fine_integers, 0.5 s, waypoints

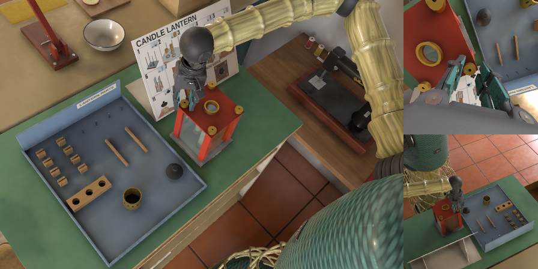R 656 -158 217, 1 0 -100, 76 65 1, 33. Base. Camera 356 394 1056, 19 -50 -85, -79 -59 17
65632,-15846,21718,13092,28424,63,3329,0,0,0

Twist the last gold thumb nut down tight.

65700,-15851,21646,-2522,31182,-38,3331,7,3,7
